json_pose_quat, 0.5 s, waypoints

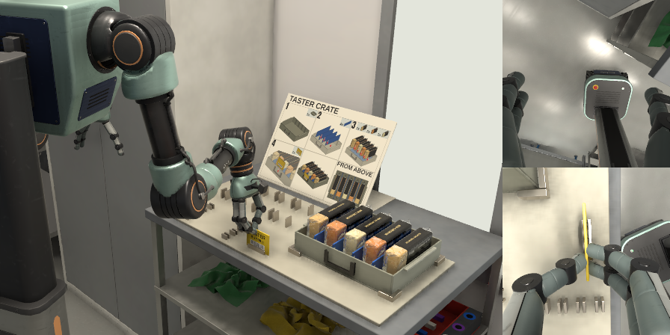R 383 -345 69, -10 -24 -97, -92 39 0, 0, tips 0 -7 143, 12 8 145, -12 8 145. L 524 215 160, -1 0 -100, 0 -100 0, 126, tips 0 75 145, 12 -74 147, -12 -74 147. Base. Camera -911 -841 843, 86 33 -40, 36 -93 1
{"right": {"position": [0.383, -0.345, 0.069], "rotation": [0.110, 0.549, -0.826, 0.072], "gripper": 0.000, "thumb": [0.000, -0.007, 0.143], "index": [0.012, 0.008, 0.145], "middle": [-0.012, 0.008, 0.145]}, "left": {"position": [0.524, 0.215, 0.160], "rotation": [0.002, -1.000, 0.000, 0.004], "gripper": 0.126, "thumb": [0.000, 0.075, 0.145], "index": [0.012, -0.074, 0.147], "middle": [-0.012, -0.074, 0.147]}, "base": [0.000, 0.000, 0.000]}

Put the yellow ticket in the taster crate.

{"right": {"position": [0.378, -0.383, 0.133], "rotation": [0.107, 0.550, -0.826, 0.065], "thumb": [0.000, 0.012, 0.131], "index": [0.012, -0.009, 0.137], "middle": [-0.012, -0.009, 0.137]}, "left": {"rotation": [0.002, -1.000, 0.000, 0.003]}}
